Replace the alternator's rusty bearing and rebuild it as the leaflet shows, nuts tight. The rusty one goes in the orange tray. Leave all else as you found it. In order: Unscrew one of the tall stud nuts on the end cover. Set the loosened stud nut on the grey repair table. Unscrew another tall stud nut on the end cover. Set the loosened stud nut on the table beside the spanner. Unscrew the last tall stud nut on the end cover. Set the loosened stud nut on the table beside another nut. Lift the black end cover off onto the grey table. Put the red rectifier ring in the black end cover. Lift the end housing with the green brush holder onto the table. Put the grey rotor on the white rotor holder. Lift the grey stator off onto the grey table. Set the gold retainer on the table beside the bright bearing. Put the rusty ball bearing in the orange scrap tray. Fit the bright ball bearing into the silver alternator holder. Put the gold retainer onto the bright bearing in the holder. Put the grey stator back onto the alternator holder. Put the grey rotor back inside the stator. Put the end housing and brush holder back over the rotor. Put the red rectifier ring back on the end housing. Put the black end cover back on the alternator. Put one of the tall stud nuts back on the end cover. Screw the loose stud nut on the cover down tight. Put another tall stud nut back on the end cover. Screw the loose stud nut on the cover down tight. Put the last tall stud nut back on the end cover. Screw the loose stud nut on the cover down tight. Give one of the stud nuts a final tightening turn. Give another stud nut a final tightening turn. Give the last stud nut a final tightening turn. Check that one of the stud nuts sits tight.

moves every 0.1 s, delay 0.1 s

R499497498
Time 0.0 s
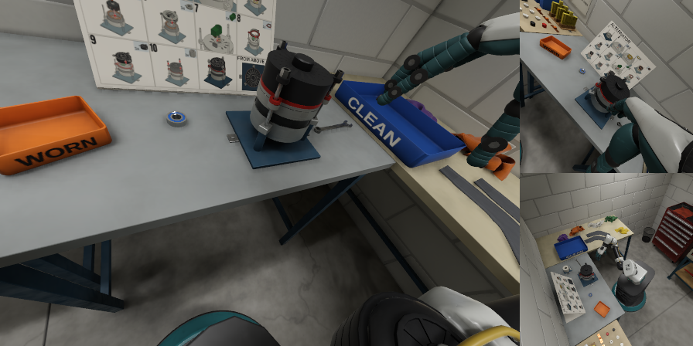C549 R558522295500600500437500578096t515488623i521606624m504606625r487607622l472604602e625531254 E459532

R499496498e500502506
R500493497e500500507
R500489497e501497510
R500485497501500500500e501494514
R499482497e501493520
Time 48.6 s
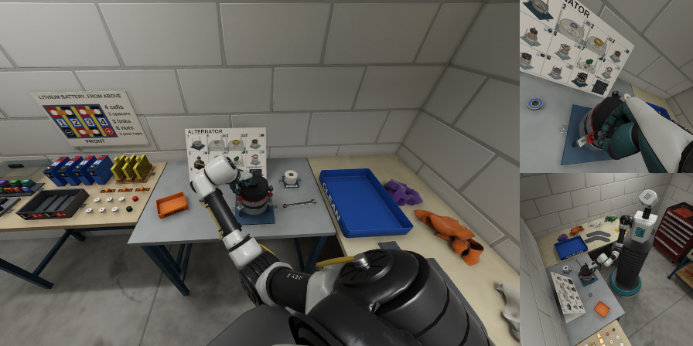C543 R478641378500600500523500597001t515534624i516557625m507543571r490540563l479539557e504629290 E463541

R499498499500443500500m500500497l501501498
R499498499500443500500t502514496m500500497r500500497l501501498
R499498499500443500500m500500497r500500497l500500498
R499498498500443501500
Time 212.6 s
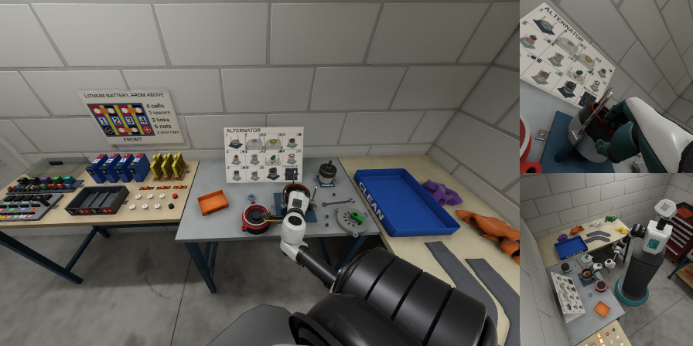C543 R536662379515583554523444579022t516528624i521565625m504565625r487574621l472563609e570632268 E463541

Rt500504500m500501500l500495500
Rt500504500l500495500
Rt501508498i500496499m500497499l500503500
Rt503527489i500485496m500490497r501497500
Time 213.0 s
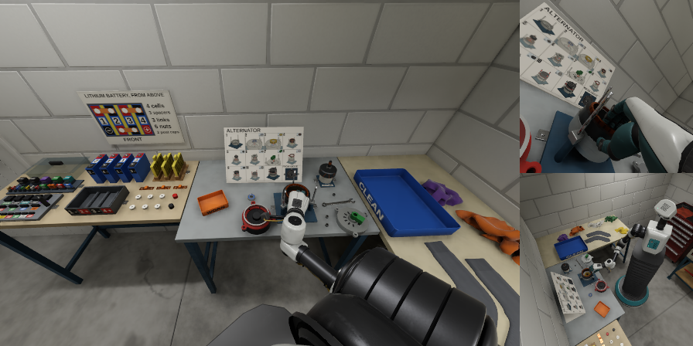C543 R536662379515583554523444579020t515531624i521567625m504565625r487575621l472557609e570632268 E463541

Rt506542476i499476491m500485494r501494499l500504500
Rt507544472i499475489m500484493r501492498
Rt506544473i500475489m501483493r500492498l500499500
Ri501475489
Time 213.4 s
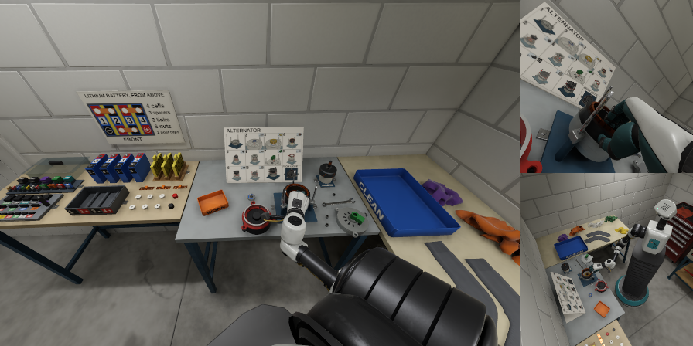C543 R536662379515583554522444580012t515537623i518564624m503564625r488573621l472562609e570632268 E463541

Rt506541474i499474489m501482492
Rt505543473i491473488m499484492
hold
hold
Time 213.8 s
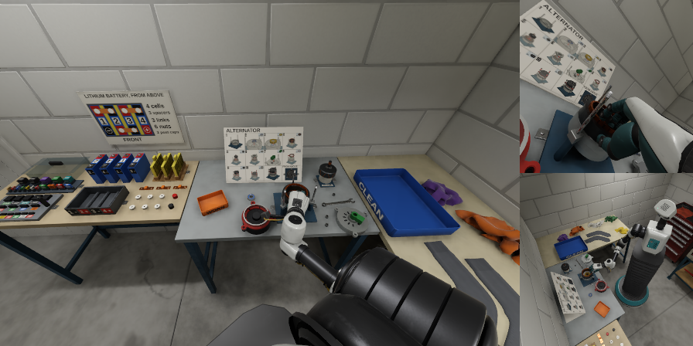C543 R536662379515584553523445580013t516536623i528565625m504563625r489573621l472561609e569632268 E463541

R500490500i493472487m501483492
R500481499
R499471500
R497466499
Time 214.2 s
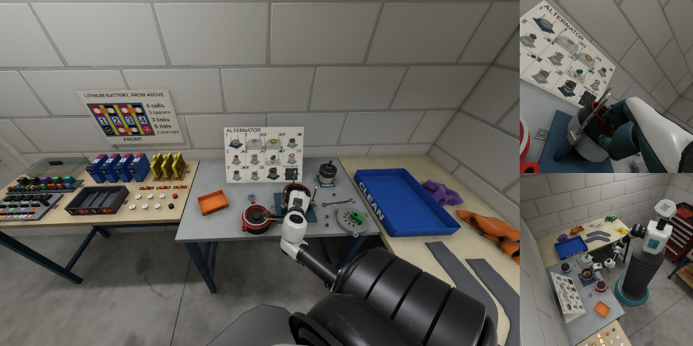C543 R536659378515584552523446581013t515535623i525565625m504563626r488572621l472561609e572630269 E463541

R497464498
R497462496
R498463497
R499465498
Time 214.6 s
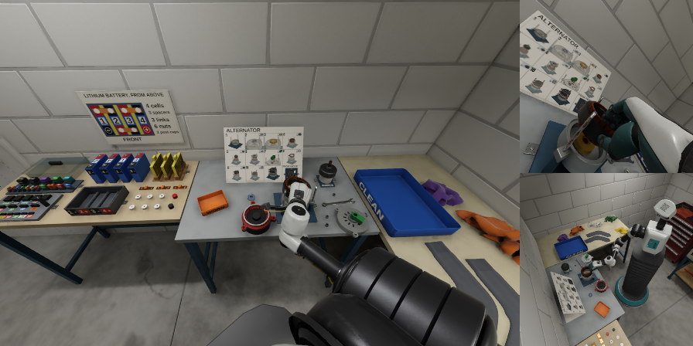C543 R535647378515584553523445581013t515535623i525564625m504563626r488572621l472561609e576627272 E463541

R499466499
R497465498502499499500t508543473i495471486
R492464496502496499500
R485465493503492499500
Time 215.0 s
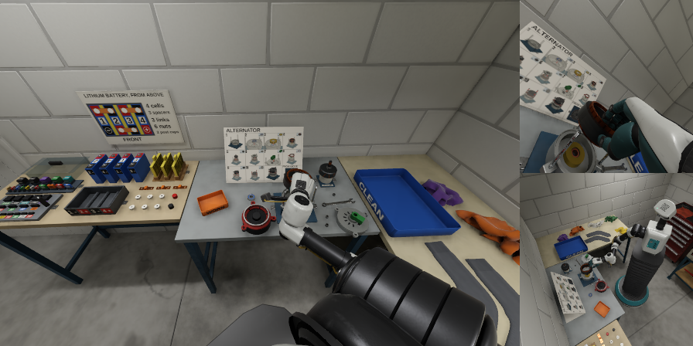C543 R535635378514584553522446581013t516536623i522565625m504563626r487571621l472561609e581622278 E463541

R474474490503488499500t506542474i499472488m501482491
R464485487503485499500
R458498486503483499500
R457505486503482499500t502543474i498472487m500486492r500498501
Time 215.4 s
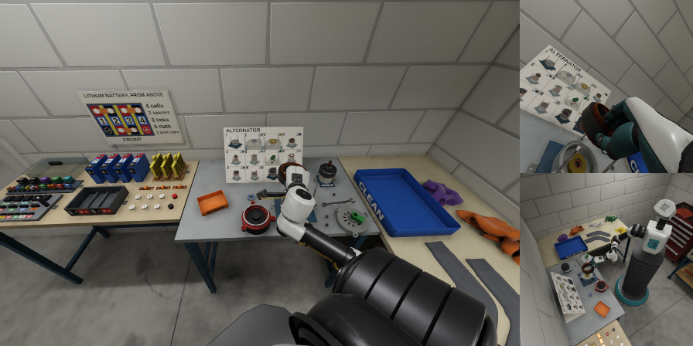C543 R524628374505583555507445583012t520535623i522564625m505561626r488568620l472561609e575627275 E463541

R460510486503481499500
R463512487502480500500
R466514488502480500500t501543474m500485491r501495499
R467515489502480500500
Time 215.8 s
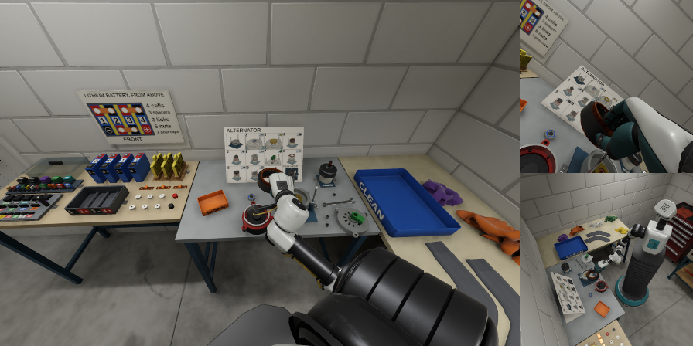C543 R508633370491583555485445582012t520535623i521564625m505561626r488568621l472561609e567633266 E463541

R468516489502480500500
R468516489502479501500
R469516489502479501500t500543474
R470518490502480501500
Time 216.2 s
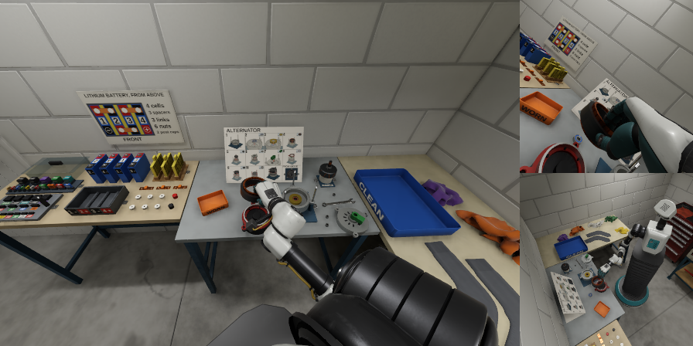C543 R495642366477583550463445575012t520535623i521564625m506561626r488567621l472561609e562635262 E463541

R470519490502480501500
R470521490502480501500
R469522490502480502500t499542474
R469525491502480502500
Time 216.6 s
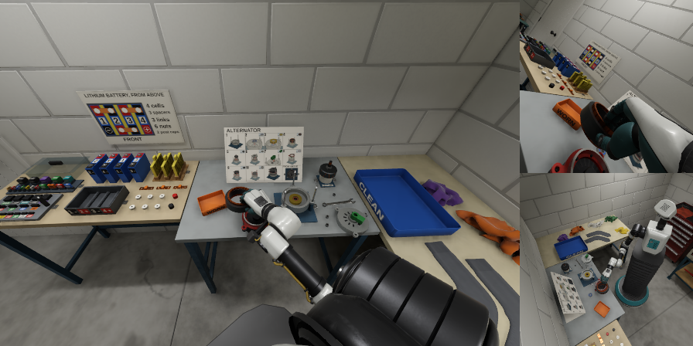C543 R483652362465584542443445562012t519535623i521564625m506561626r488567621l472561609e557637263 E463541

R470527491502481502500
R471529491501482502500
R475530492501484503500
R480530493501487503500
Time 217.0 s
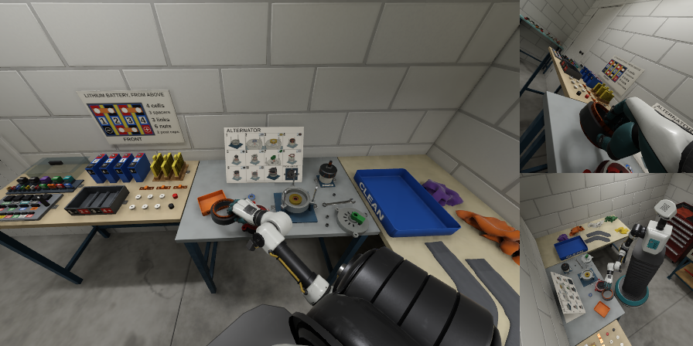C543 R471665359456584532429446545012t518535623i521564625m506561626r488568621l472561609e552638267 E463541

R488526495501492502500
R495520497501496502500t500542475m499483490
R499513498
R500508498
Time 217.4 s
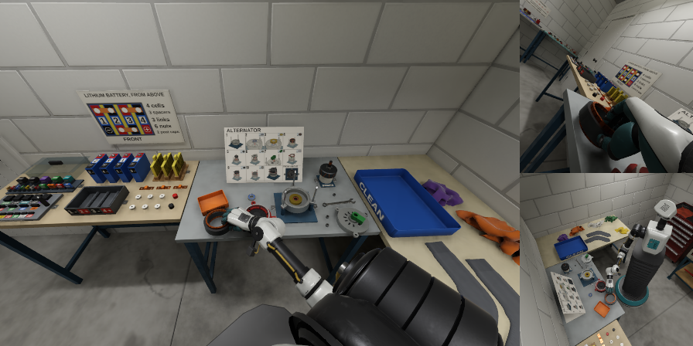C543 R467676357452584527425445537012t516535623i521563625m505562626r488570622l472561609e550639270 E463541

R500504498
hold
hold
R500496499501500500500
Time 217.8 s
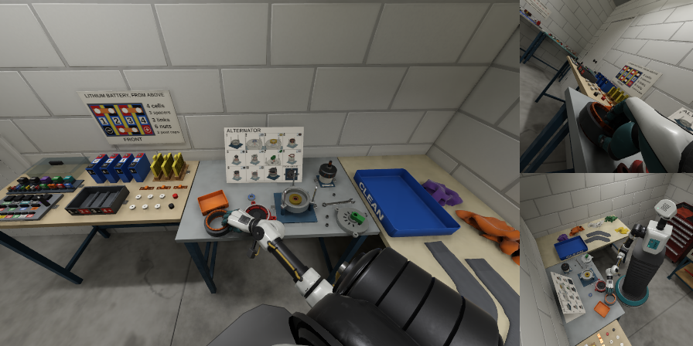C543 R466678358452583528426444537012t515536623i521563625m504562625r489571622l472561609e549639270 E463541

hold
hold
hold
R500496498501500500500t504541476i499474488
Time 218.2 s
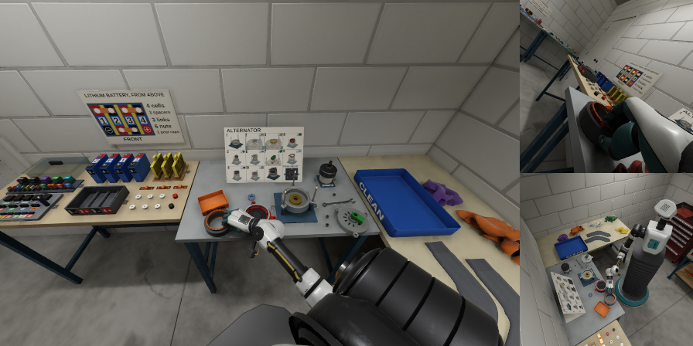C543 R466678358453583528425445537012t514535623i521563625m504562625r489571622l472561609e549639270 E463541

hold
hold
R500496499
Rt503540478i500476489m501483491
R500498500500500501500t501521492i500488496m500491496r500496499
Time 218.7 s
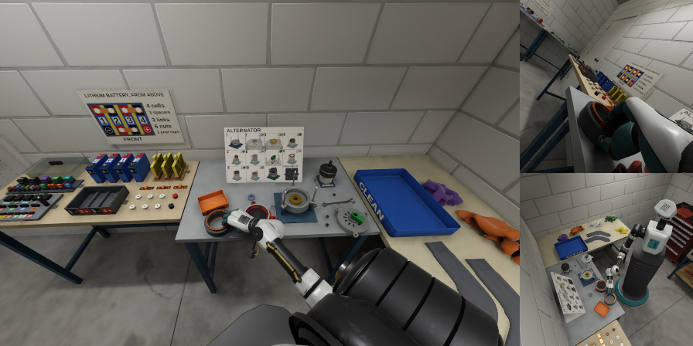C543 R466678358453584528424446536012t515535623i519563625m504562625r488571622l472561609e549639270 E463541

Rt500499500i501501500m499500500r500501500
Rt501498500i503503500m500503500r500503500l500503500
Rt501497500i501504500m500505500r500505500l500505500
Rt501488500i501512500m500511499r500511500l499514500
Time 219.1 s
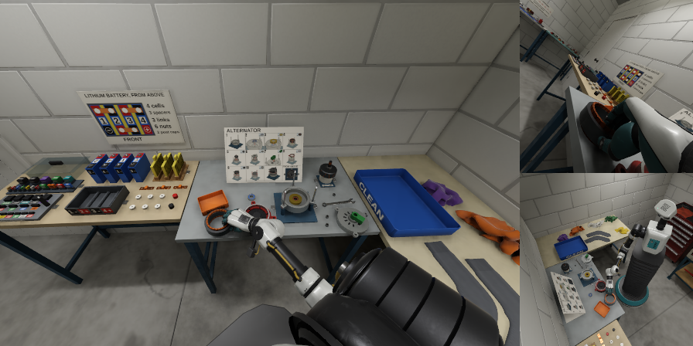C543 R466677358453584528425445536018t514532624i519566625m504564626r488572622l472562609e549639270 E463541

R499500498t501480500i502519500m500515500r500513500l499517500
Rt500484500i502512500m500511500r499506500l500514500
Rt500493500i501502500m500505500r499498500l501507500
hold
